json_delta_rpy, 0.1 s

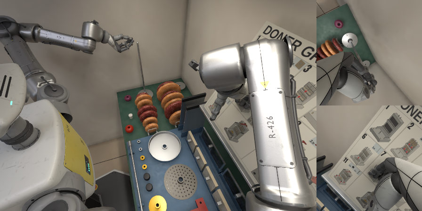R 619 -169 512, 0 0 -100, 100 0 0, 104, tips 9 -10 133, 25 112 135, 7 113 135, -11 113 132. L 545 513 483, 100 -1 -1, 1 -13 99, 0, tips 18 -46 131, 27 -56 136, 6 -53 135, -11 -45 65. Base. Camera 287 -353 899, 28 59 -75, 88 -47 -4

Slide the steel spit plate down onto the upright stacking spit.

{"left": {"middle": {"middle_x": -0.3, "middle_y": 1.6, "middle_z": 0.0}}}
